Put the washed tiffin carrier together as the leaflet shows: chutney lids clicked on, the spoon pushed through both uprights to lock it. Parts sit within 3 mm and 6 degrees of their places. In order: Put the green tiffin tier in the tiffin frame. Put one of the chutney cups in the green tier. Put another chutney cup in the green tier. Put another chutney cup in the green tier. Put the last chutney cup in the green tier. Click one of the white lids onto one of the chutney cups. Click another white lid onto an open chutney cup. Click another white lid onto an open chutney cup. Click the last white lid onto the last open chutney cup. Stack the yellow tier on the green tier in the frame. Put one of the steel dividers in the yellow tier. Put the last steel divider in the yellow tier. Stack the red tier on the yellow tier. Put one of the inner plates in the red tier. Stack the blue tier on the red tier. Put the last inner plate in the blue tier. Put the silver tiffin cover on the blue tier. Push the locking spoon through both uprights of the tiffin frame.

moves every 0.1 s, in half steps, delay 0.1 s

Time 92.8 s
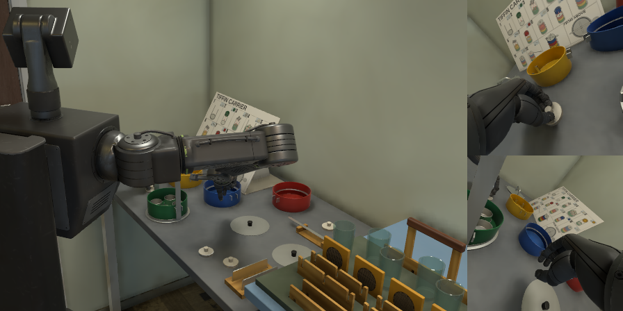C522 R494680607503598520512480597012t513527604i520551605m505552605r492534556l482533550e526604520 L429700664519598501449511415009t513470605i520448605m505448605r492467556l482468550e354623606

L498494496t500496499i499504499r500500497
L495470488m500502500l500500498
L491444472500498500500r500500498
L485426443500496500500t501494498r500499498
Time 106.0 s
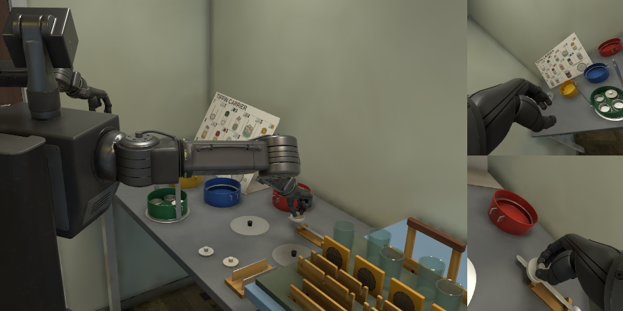C522 R551689598509599507573488567008t512528604i520548605m505549605r492535551l482533547e527610515 L403620618511598517448520417019t513477604i520445606m506445605r492466555l482467550e309587592

R368474481499482502500e504486481 Le503494499
R367474483499482502500e504492486
R368474481499482502500e501496494
R368476481499480502500e500496504
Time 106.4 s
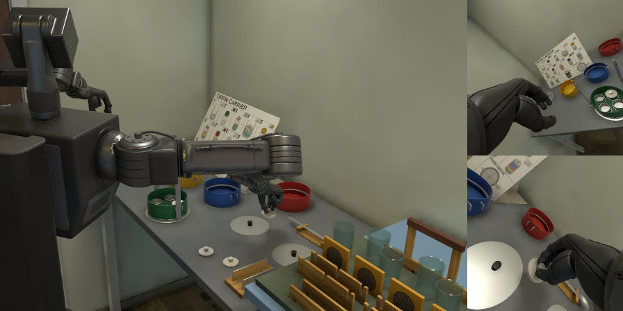C522 R528685595508599508566489574008t512528604i520548605m505549605r492535551l482533547e528607511 L403620618511598517449520417019t513477604i520445606m506445605r492466555l482467550e309586592

R368476481499480502500e497492517
R368474481499480502500
R368474481499482502500
R368474481499482502500
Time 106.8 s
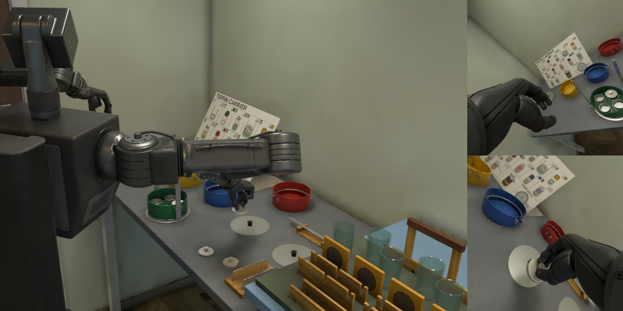C522 R505680592507599509557489581008t512528604i520548605m505549605r492535551l482533547e528606512 L403620618511598517449520417019t513477604i520445606m506445605r492466555l482467550e309586591

R369476479500482500500e483500557
R369476479500480500500e477498568
R368476481500480500500e472498576
R368478484499480502500e465498584
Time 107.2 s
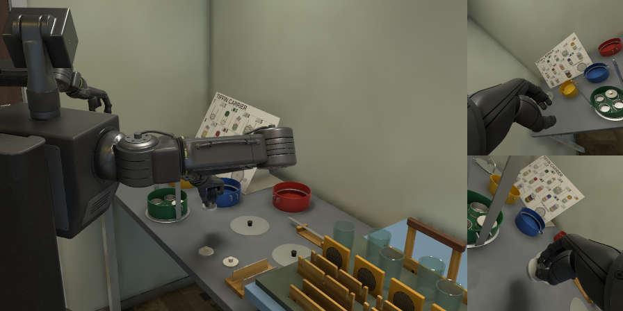C522 R482676589506599510548489587008t512528604i520548605m505549605r492535551l482533547e525606521 L403620618511598517449520417019t513477604i520445606m506445605r492466555l482467550e309586591

R368480488499478502500e451484601
R368488500497478501500e429464618
R370494513498478499500e411450626
R375504532500480500500t500505499i500499500m500499500l500500499e388448625
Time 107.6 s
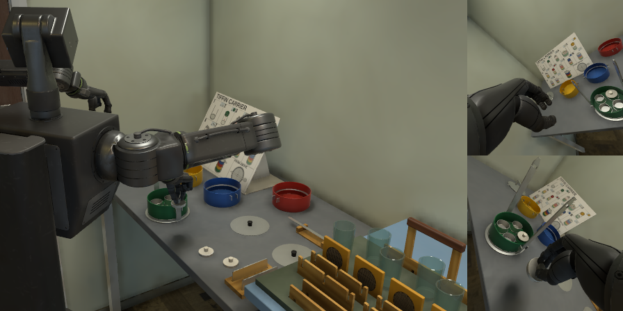C522 R459673588504599510536489593008t512528604i520548605m505549605r492535551l482533547e517604538 L403620618511598517449520417019t513477604i520445606m506445605r492466555l482467550e309586592

R381514546500482500500e379450613
R389524560499484502500e384474592
R399530571499482502500e400504569
R410534580501480503500e425532549
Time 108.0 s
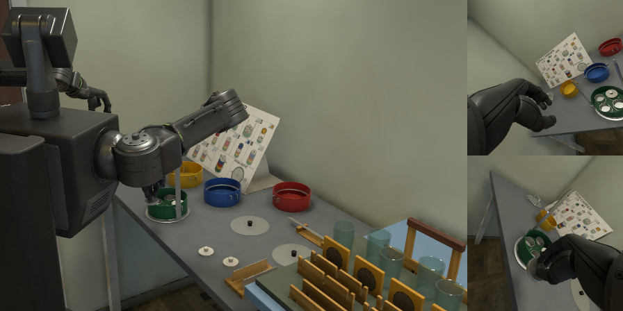C522 R438677597504599510526490596008t512529604i520549606m505550606r492535551l482533546e497596558 L402620618511598517449520417019t513477604i520445606m506445605r492466555l482467550e309586592

R427534587502480501500e440542537 L502498497502500501500
R465528588502484501500e468542519
R505520586e501544498
R543510573e526532487
